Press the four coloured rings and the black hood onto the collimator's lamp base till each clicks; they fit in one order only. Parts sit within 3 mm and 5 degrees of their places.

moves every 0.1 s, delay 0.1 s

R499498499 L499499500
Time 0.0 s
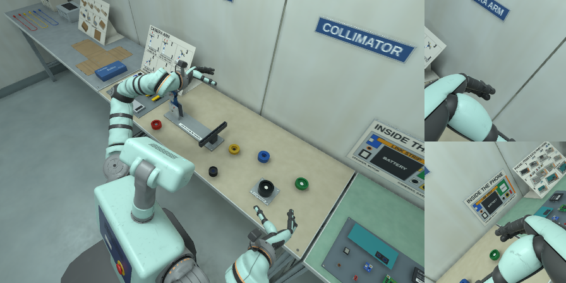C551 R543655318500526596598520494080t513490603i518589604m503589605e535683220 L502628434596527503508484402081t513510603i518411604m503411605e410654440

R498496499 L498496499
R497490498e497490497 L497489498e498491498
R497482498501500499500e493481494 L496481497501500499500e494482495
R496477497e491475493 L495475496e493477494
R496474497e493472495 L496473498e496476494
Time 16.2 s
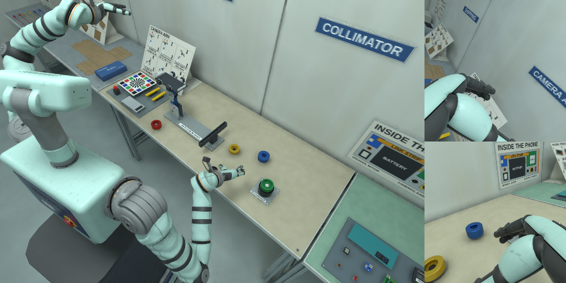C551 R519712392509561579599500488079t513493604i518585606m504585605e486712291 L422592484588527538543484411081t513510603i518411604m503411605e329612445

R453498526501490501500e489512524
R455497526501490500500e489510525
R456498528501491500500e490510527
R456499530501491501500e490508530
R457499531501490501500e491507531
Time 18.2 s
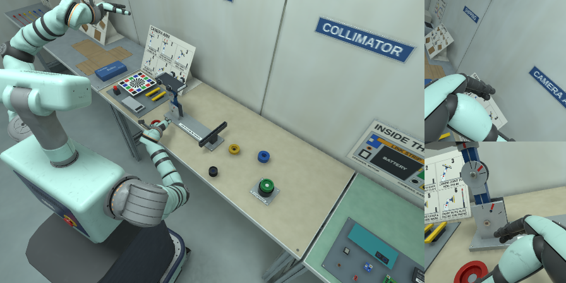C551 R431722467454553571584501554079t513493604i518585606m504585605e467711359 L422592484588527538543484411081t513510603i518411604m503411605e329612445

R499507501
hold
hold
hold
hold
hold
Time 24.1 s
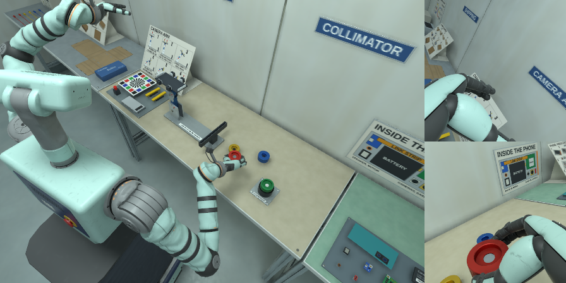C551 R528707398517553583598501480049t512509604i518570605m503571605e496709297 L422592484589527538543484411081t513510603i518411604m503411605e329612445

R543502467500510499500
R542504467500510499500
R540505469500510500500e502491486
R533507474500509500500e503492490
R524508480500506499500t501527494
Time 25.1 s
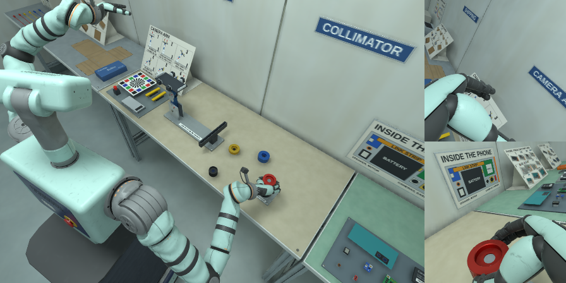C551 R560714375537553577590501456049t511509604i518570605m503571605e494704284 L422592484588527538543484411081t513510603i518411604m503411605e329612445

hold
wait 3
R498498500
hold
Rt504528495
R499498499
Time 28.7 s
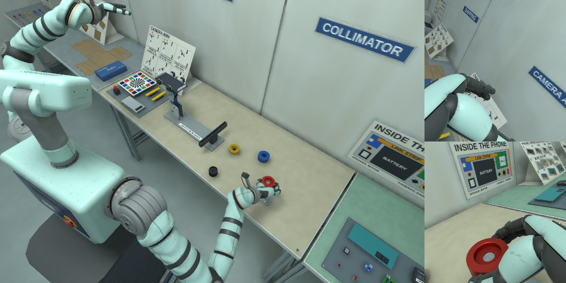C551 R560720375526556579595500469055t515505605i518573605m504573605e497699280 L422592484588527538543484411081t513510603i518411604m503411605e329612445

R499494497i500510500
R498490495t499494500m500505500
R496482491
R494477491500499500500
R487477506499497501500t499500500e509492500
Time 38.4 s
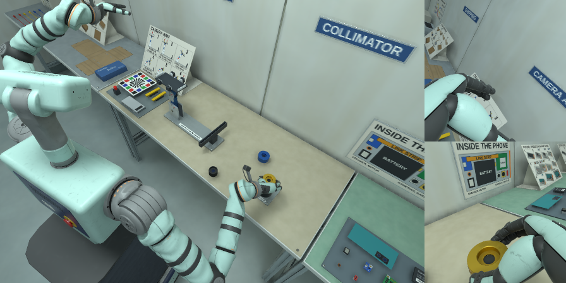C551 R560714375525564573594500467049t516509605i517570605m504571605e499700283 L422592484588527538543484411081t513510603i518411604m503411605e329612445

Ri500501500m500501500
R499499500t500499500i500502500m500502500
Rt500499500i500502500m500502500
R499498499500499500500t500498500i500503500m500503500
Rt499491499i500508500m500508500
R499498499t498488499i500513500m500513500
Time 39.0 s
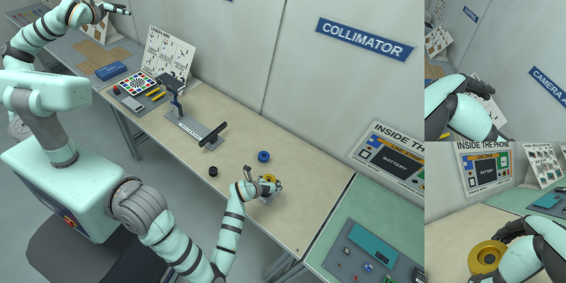C551 R560714375524564573595501468055t516505605i518573605m504574605e499700283 L422592484588527538543484411081t513510603i518411604m503411605e329612445

R498495497m500511500
R498490495t498494500i500505500m500505500
R497484492
R496480492501500500500
R498484507502501500500
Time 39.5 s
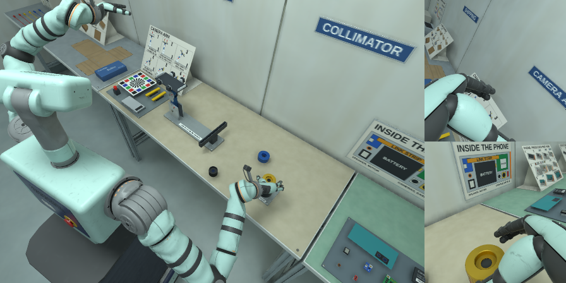C551 R560710373524564573595501469079t513493604i518585605m504585605e499698281 L422592484588527538543484411081t513510603i518411604m503411605e329612445

R501491526502501499500e512507527
R503497539502501499500e513510538
R505502544502501499500e510512544
R503506546503501499500e506512545
R500510544503502499500e502511543
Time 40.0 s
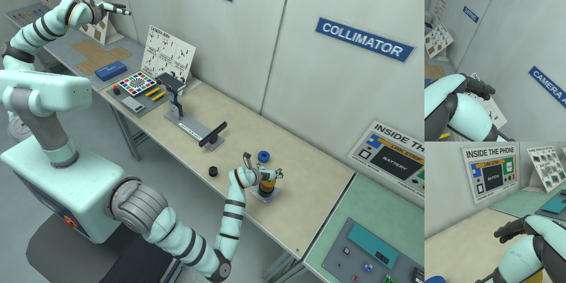C551 R561707388526561575594501467079t513493604i518585605m504585605e504702295 L422592484588527538543484411081t513510603i518411604m503411605e329612445

R498517540503502498500e497511538
R497524536503501498500e494510533
R498527527503501499500e494508524
R500526518503501499500
R501521510
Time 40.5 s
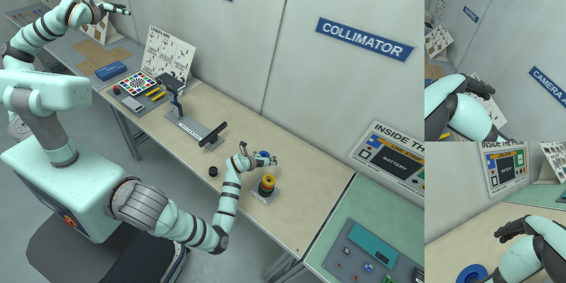C551 R561718409529556577593501464079t513493604i518585605m504585605e503708315 L422592484588527538543484411081t513510603i518411604m503411605e329612445

R501514504501500500500
R500507500
hold
hold
hold
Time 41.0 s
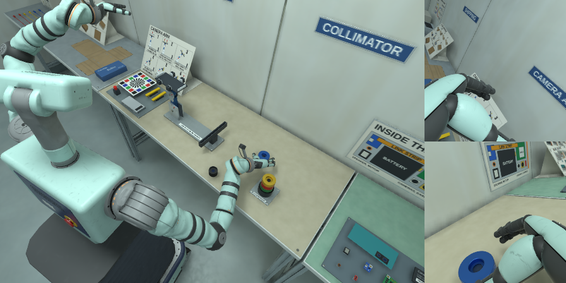C551 R562725412530555578593501464079t513493604i518585605m504585605e501709317 L422592484588527538543484411081t513510603i518411604m503411605e329612445

R502507504500501499500t500506500i500495500m500494500
R504514509500502499500
R504516511t500506500i500495500m500494500
R504514511t500505500i500496500m500494500
R503508508t500506500i500496500m500495500
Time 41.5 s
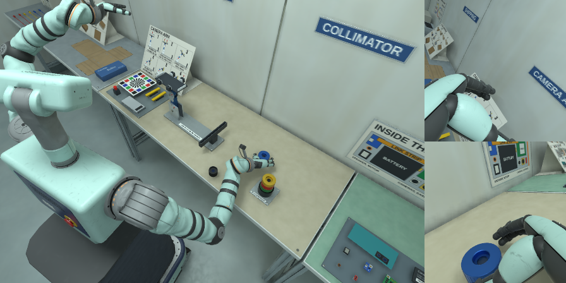C551 R564732417532555578593500462067t513500604i518580605m504579605e500710322 L422592484588527538543484411081t513510603i518411604m503411605e329612445

R502501505t500506500i500496500m500495500e503497508
R500499502t500506500i500496500m500495500e503497504
Rt500505500i500496500m500495500
Rt500505500i500496500m500495500
Rt499500500i500496500m499500500
Ri500495500m500501500
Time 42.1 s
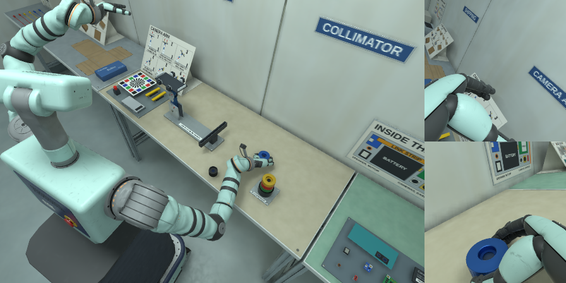C551 R564733419532555578593500462053t513507604i517573605m504572605e501709325 L422592484588527538543484411081t513510603i518411604m503411605e329612445

Rt500506500i500498500m500498500
Rt501517499i500492500m500494500
Rt502528496i500485499m500490499
Rt502529495i500482498
Rt502529494m500489498
Rt502528494i499482497
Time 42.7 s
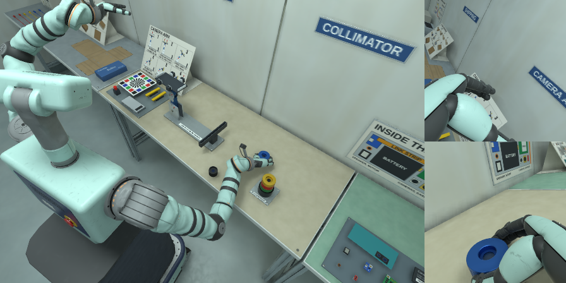C551 R564733419532555578593500462050t513509605i518571606m503572605e501709325 L422592484588527538543484411081t513510603i518411604m503411605e329612445

hold
R500498499
hold
hold
hold
R500491499
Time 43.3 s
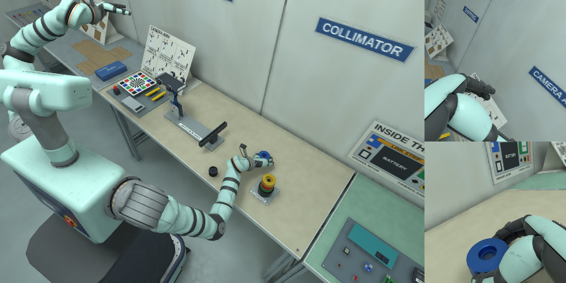C551 R564733419532555578593500462049t513509605i517571605m503571605e501709325 L422592484588527538543484411081t513510603i518411604m503411605e329612445

R500483498
R499473497500501500500
R498463495e505496498
R498454491501501500500e507495496
R498449486501502500500e507495496
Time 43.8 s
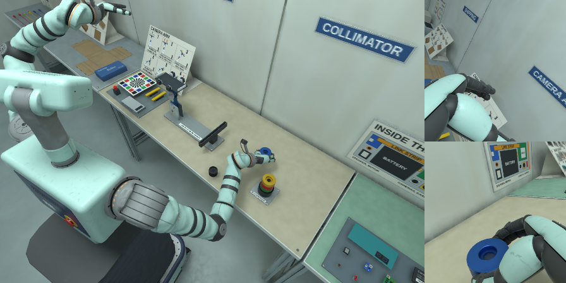C551 R564723418532555577592500461049t513509605i517571605m503571605e502708324 L422592484588527538543484411081t513510603i518411604m503411605e329612445

R497453475e505497488
R496462464500502499500e502499478
R495474455e497501469
R495484449500502500500e494501461
R494492446500502500500e490500456
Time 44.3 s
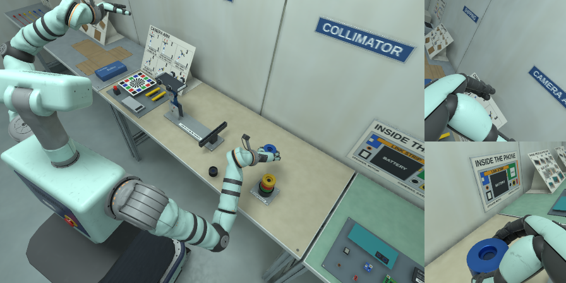C551 R563701402535554577591500459049t513509605i517571605m503571605e503707313 L422592484589527538543484411081t513510603i518411604m503411605e329612445

R494498448500502500500e487498454
R495502457e487497461
R496505468500501500500e488497470
R498506481
R499506491
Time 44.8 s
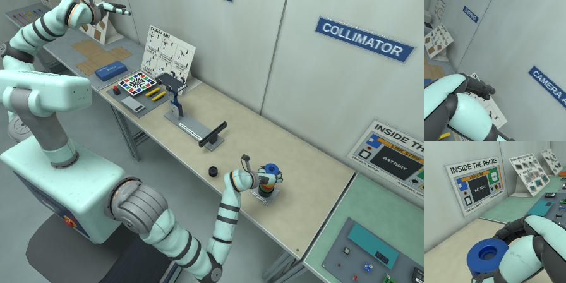C551 R560701377537554576590500456049t513509605i517571605m503571605e496706291 L422592484589527538543484411081t513510603i518411604m503411605e329612445

hold
R499500498
hold
hold
hold
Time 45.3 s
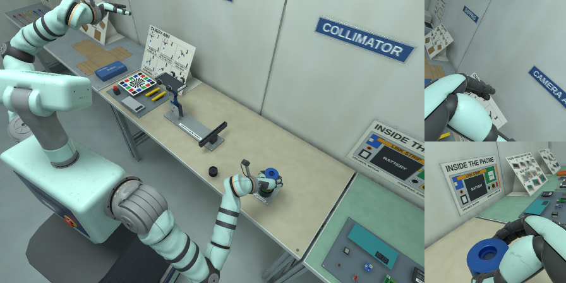C551 R560703375537554575590500456049t513509605i517571605m503571605e495706288 L422592484588527538543484411081t513510603i518411604m503411605e329612445

R499501500499500500500
R499503500498500500500
R499504500
R499505499
R499505499500499500500
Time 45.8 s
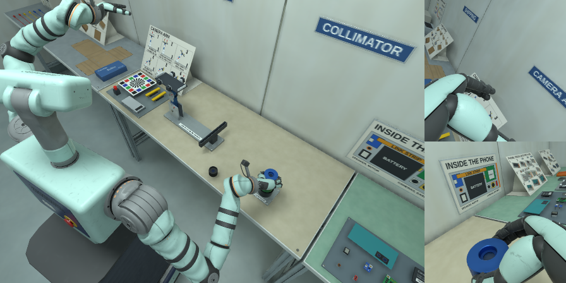C551 R560706375537556574590499456049t513509605i517571605m503571605e494706288 L422592484588527538543484411081t513510603i518411604m503411605e329612445

R499505499500497500500
R500505499500495500500
R500504499500495500500
R500503498500496500500
R500502499500495500500
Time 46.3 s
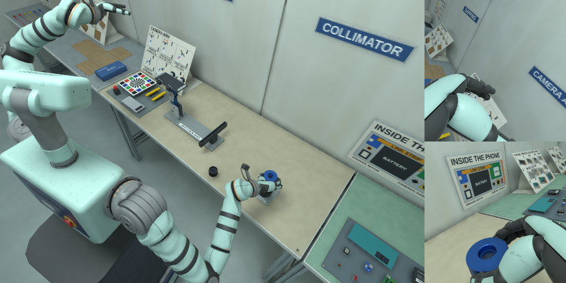C551 R560708375532556577593499462049t515509605i517571605m503571605e494705285 L422592484589527538543484411081t513510603i518411604m503411605e329612445

R500502499500495501500t498528494
R500501499500496501500
R500501499500497501500
hold
hold
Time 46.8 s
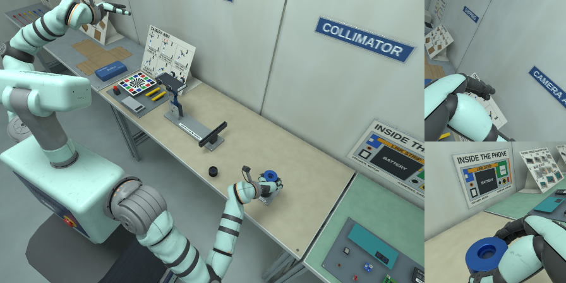C551 R560709375527556578595499468049t516509605i517570605m503570604e496702282 L422592484588527538543484411081t513510603i518411604m503411605e329612445

Rt496529493i500483498m501491499
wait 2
R500499499500499500500t497515498i500491500m500495500
R499499500t500500501i499500500m499500500
Rt500499500i500501500m500501500
Rt500499500i500502500m500502500
Rt500499500i500502500m500502500
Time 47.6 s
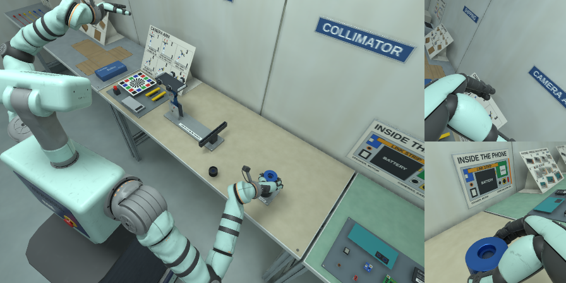C551 R560709375527556578595499468053t517506605i517572605m503572605e496702282 L422592484588527538543484411081t513510603i518411604m503411605e329612445

Rt500498500i500503500m500503500
Rt498491499i500507500m500508500
R499498499t497493499i500505500m500506500
R499494497t497496499i500503500m500503500
R498490495t498500500
R496483491501499500500
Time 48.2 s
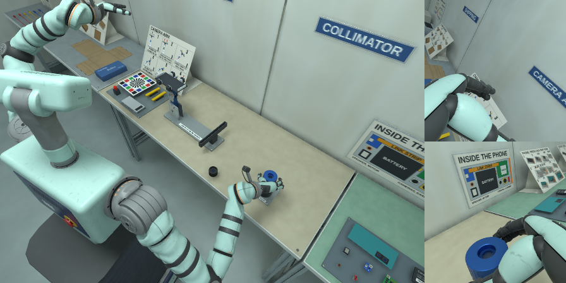C551 R560708375527556579595499468067t514499604i517579605m503579605e496701282 L422592484588527538543484411081t513510603i518411604m503411605e329612445

R493477489
R481478493499498500500e501492490
R468483500499497500500t499500500e498497494
R463489515499496501500e499507508
R464496528499495501500e503514523
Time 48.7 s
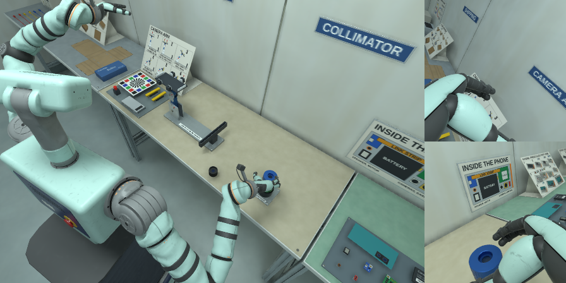C551 R551699372524556579596499471066t513500604i517579605m503579605e495698277 L422592484588527538543484411081t513510603i518411604m503411605e329612445

R466500536499494500500e505516531
R468503537499494500500m500500501e503516534
R464507529499495501500e495516527
R458513517499495501500e486516515
R455518508499495501500e480514503
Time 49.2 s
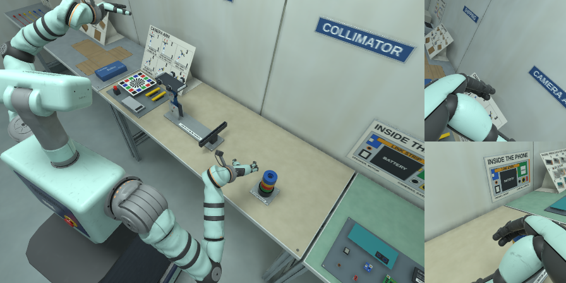C551 R532700389516558580598500480066t513500604i517579605m503579605e495707292 L422592484588527538543484411081t513510603i518411604m503411605e329612445

R455522502499496501500e477511496
R458526498500497501500e476508490
R462529497500497500500e479505487
R469529498500496500500e484502488
R478528498499497501500e489500490
